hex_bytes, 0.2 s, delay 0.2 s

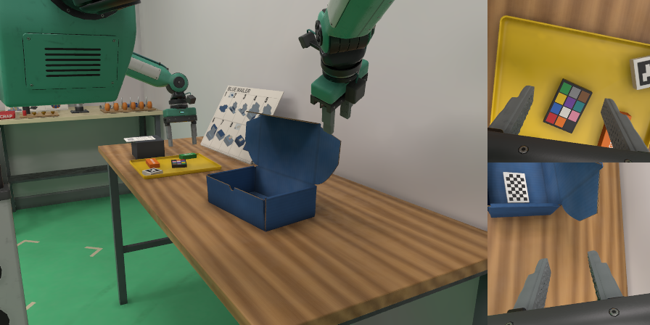R 186 121 825, 12 79 60, 70 -49 51, 44. L -220 297 1464, 9 98 -18, -89 0 -45, 78. Base. Camera 392, 0 25 97, 100 0 0

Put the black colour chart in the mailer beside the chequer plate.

8008008008008008009A76F680D7E57B97FE94C53D800800800
